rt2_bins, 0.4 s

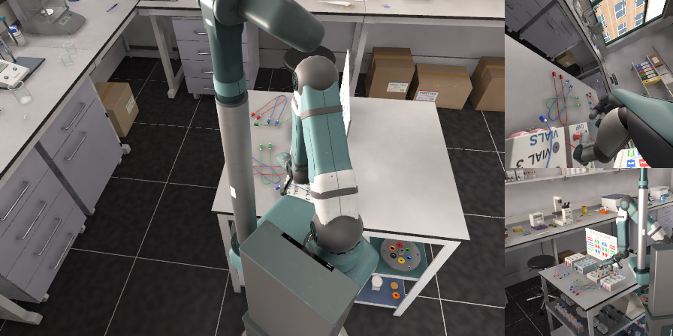R 328 328 164, 40 4 -91, 28 95 17, 18, tips 17 24 106, 17 70 108, 6 44 75. Base. Camera -366 -159 1173, 46 45 -76, 66 -75 -5

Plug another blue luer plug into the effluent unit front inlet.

0 122 153 107 136 173 97 223 128 127 128 129 124 128 128 128 128 128 128 128
